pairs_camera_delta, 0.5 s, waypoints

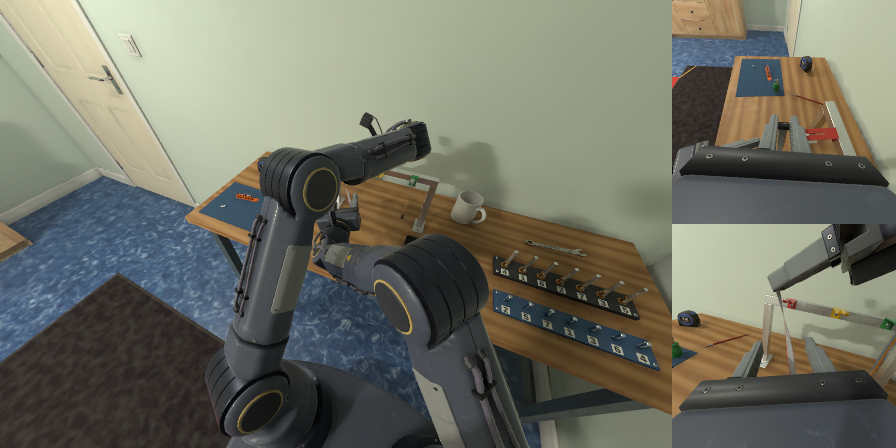R 23 -75 708, 15 -67 72, 96 -7 -27, 60. L 16 -168 683, -70 6 72, 53 -62 58, 16. Camera 629, 0 -69 -73

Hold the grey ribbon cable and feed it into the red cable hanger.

R: position x=+4 y=-11 z=+12 | L: position x=+0 y=+0 z=+0 grip=-16
